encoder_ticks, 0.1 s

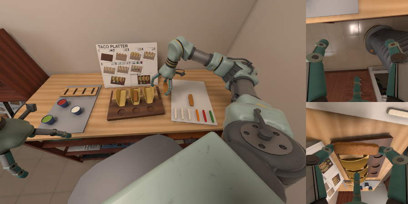R joints 71 61 -63 105 -124 107 64, 491 -316 123, 11 23 -97, -55 82 13, 108, tips 0 -68 147, 53 34 147, -47 27 147. L joints 100 58 -90 128 -118 114 -57, 381 260 168, 0 0 -100, 0 -100 0, 142, tips 0 82 147, 71 -41 147, -71 -41 147. Torso joints 374. Base. Head -29 50. Camera 93 -38 554, 56 -31 -77, -48 -88 0
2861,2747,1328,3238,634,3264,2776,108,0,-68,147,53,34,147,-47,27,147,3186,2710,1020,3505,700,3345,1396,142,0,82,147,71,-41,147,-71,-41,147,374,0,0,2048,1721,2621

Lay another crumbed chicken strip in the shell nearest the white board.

2894,2641,1301,3182,602,3279,2776,92,0,-64,147,49,29,147,-48,27,147,3186,2711,1021,3507,700,3345,1397,142,0,82,147,71,-41,147,-71,-41,147,374,0,0,2048,1721,2621
